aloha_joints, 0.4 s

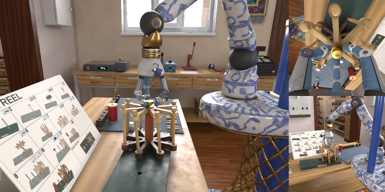R joints -46 27 -16 101 9 53 40, 448 254 194, 1 0 -100, 97 -24 1, 31, tips 0 -23 146, 21 12 146, -21 12 146. Torso joints 582. Base. Camera 419 904 405, 7 -96 -28, -100 -7 0
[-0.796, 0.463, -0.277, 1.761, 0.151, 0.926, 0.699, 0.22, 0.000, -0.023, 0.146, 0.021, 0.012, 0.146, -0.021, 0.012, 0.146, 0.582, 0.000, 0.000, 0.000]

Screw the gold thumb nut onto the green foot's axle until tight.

[-0.796, 0.463, -0.277, 1.761, 0.152, 0.926, 0.700, 0.15, 0.000, -0.017, 0.147, 0.015, 0.009, 0.146, -0.018, 0.011, 0.147, 0.582, 0.000, 0.000, 0.000]
